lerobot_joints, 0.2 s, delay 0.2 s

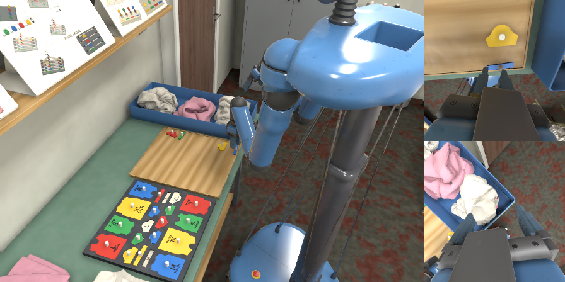R joints 12 10 125 0 -110 0, 517 -309 227, 41 -9 -91, -21 -98 0, 94. L joints -37 8 99 0 -107 44, 403 -25 62, 0 1 -100, 12 -99 -1, 28. Torso joints 717. Base. Camera -355 1058 1105, 51 -60 -62, -75 -66 2
{"right_j1.pos": 12.0, "right_j2.pos": 10.4, "right_j3.pos": 124.7, "right_j4.pos": 0.0, "right_j5.pos": -110.1, "right_j6.pos": 0.0, "right_grip.pos": 100, "left_j1.pos": -36.8, "left_j2.pos": 8.4, "left_j3.pos": 98.7, "left_j4.pos": -0.2, "left_j5.pos": -107.4, "left_j6.pos": 43.8, "left_grip.pos": 30, "t1.pos": 716.9, "forward.pos": 0.0, "left.pos": 0.0, "turn_left.pos": 0.0}

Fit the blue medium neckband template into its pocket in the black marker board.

{"right_j1.pos": 12.0, "right_j2.pos": 10.4, "right_j3.pos": 124.7, "right_j4.pos": 0.1, "right_j5.pos": -110.1, "right_j6.pos": 0.0, "right_grip.pos": 100, "left_j1.pos": -38.1, "left_j2.pos": 10.2, "left_j3.pos": 95.5, "left_j4.pos": 0.0, "left_j5.pos": -105.8, "left_j6.pos": 45.2, "left_grip.pos": 30, "t1.pos": 716.9, "forward.pos": 0.0, "left.pos": 0.0, "turn_left.pos": 0.0}
